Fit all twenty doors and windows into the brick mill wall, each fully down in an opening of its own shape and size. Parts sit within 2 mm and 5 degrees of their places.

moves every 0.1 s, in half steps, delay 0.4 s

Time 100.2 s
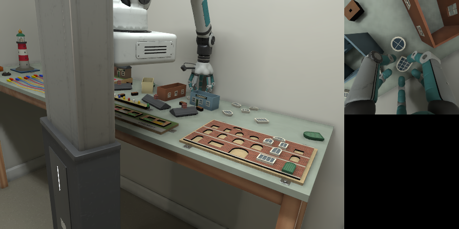C520 R538591575500600499564501577051t500467647i532489646m520527646r481527646l468490647e505449518

R499498503501496502500
R500502507501492502500
R501508504
R500514500
R499514498502500499500
R501512497t500503500i499501500m499499500r501499500l502501500
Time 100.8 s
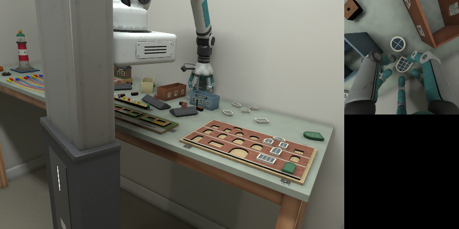C520 R538591575500600500563500578051t500467647i532489646m520527646r481527646l468490647e505450519

R499508496t500506500i496502500m497496500r503496500l505502500
R501504497t500506500l505502500
Rt500506500i496501500m497496500r503496500l506501500
Rt500506500i496501500m497496500r503496500l506501500
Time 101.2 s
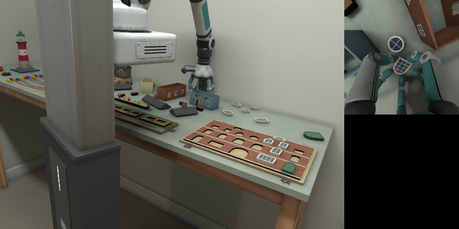C520 R538594577500600500561500579051t500467647i532489646m520527646r481527646l468490647e506453520

Rt500501499i500499500m497496500r499500500l501500499
Rm497496500l500500499
Rt500504498i496501498m499498499r502496498l505502498
Rt500507498i493502498m498497498r505494498l508503498
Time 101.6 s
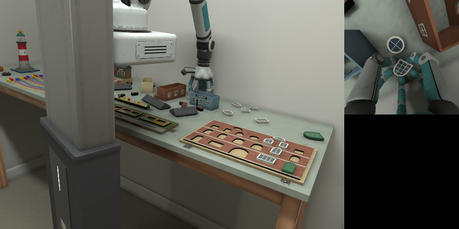C520 R538595576500600500561500579041t500473647i529491647m517524646r483524647l473491647e506454520

Rr504494498l508502498
R499490498
R499480496m497496498
R500462493500498500500
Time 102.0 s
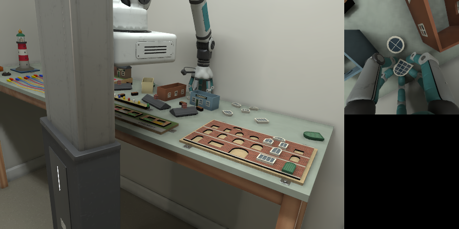C520 R538595576500600500561500579039t500473647i529490647m515521647r482524647l473491647e506454520

R503446486
R506436474500494500500
R509436457500488500500
R515448434500482500500
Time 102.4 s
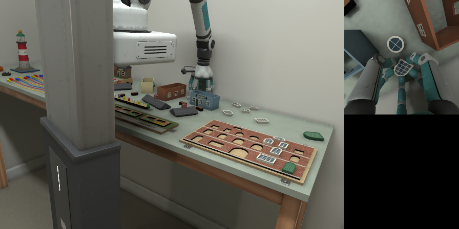C520 R538594576500600500561500579037t500475647i528491647m515521647r484524647l475492647e506452520

R520462413500480500500
R524478401498476501500
R523488396498474501500
R524492394500472500500
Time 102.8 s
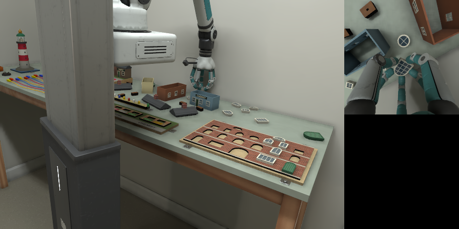C520 R539583573500600500558500581037t500475647i528491647m515521647r484524647l475492647e504442514

R525492392499472498500
R525496392499474498500t500504499i494502498m498495498r502493498
R524502394500474500500
R524506394498474501500
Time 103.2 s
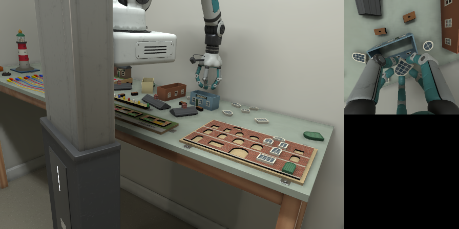C520 R544576551499600500542500591037t500475647i528491647m515521647r484524647l475492647e507432503

R525508395497474499500
R525510395499472498500
R524512394500472500500
R524512394500474500500
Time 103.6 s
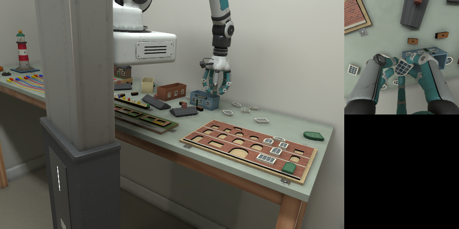C520 R549576529500600501523499597037t500475647i528491647m515521646r483523647l475491647e511426493

R525512395499474498500t500505498m498496498l506503497
R525512395499472498500
R524514394500472500500
R524514394498474501500
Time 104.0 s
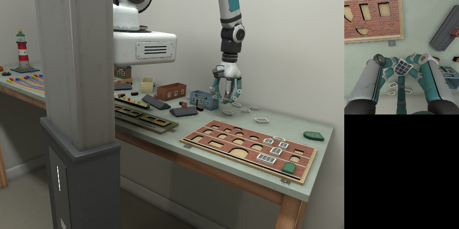C520 R555578507500600500503500600037t500475647i528491647m515521646r483523647l475491647e517424482

R522512395497474499500
R523512396499472498500
R523512396499472498500
R523514396499474498500
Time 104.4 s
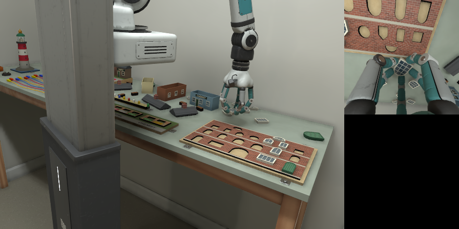C520 R560581484500600501483499598037t500475647i528491647m515521646r483523647l475491647e523425470

R523514399500474500500i494501498r504494497l506503498
R520516413500478500500
R514516432497482499500
R506514459497490499500
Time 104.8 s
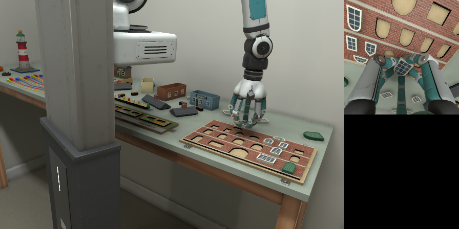C520 R566584462500600500463500593037t500475647i528492647m515521646r483523647l475491647e529427457

R503508483499496498500
R499504496
R499500498
hold
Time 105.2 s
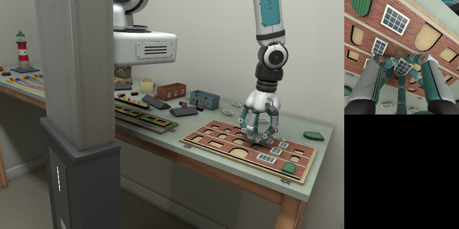C520 R570588443500600500449499586037t500475647i528491647m515521646r484523647l475492647e532431445

hold
hold
hold
R497498502
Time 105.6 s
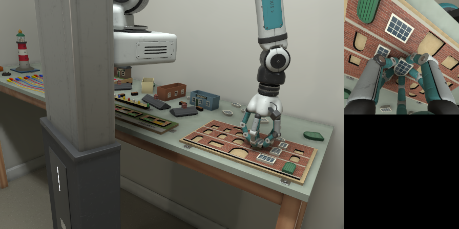C520 R571590441500600500447500585037t500475647i528491647m515521646r484523647l475492647e533432444

hold
R496498501
hold
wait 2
R500504500500498500500
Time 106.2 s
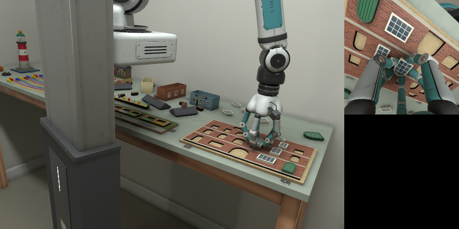C520 R571590441500600500447500585037t500475647i528491647m515521646r484523647l475492647e533432444

R500510500t500503499i495501498m499497499r502495498l505502498
R499510498500498500500t500501500i498500500m500499500r501498500l502501500
R499508498t500499500i501500500m500501500r500501500l499500500
R497506499m500501500
R497504499t500499500i501500500m501501500r499501500
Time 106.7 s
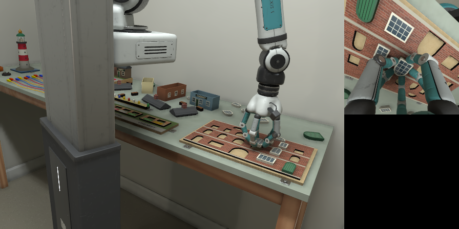C520 R571590441500600500447500585037t500475647i528491647m515521646r484523647l475492647e534432444

Rl499500500
Rt500497500i503499500m502502500r498502500l497499500
Rt500491499i506498499m504505499r496504499l492497499
Rt500491499i505498499m503504500l492497499
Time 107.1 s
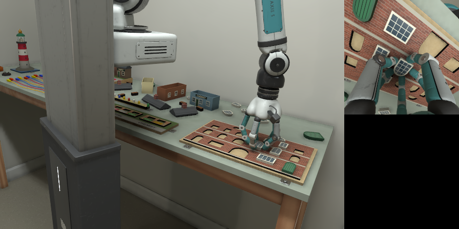C520 R571592441500600500446500584040t500473648i529491647m516522647r483524647l473491648e535434444

R500500500i502499500r498502500l495498500
Rt500499500i499500500r500499500l499500500
Rt500502500i498500500r501499500l501501500
R500492500i497500500
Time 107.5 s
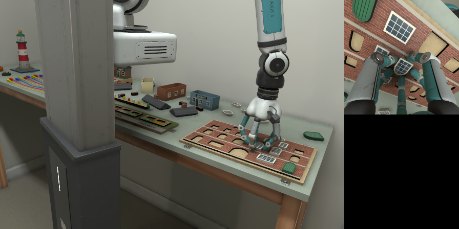C520 R571593441500600500446500584046t500470647i532490647m518524646r481526647l471491647e535434444

R504486502t500501499i498500499m499498499r501499499l502501499
R517476510500504500500t500498500i501500500m500501500r500501500l499500500
R532472519500508500500t500494500i505499500m503505500r497504500l495498500
R558474531500512500500t500492500i508498500m505508500r495507500l492497500
R576478540500516500500t500494500i507498500m505507500r495506500
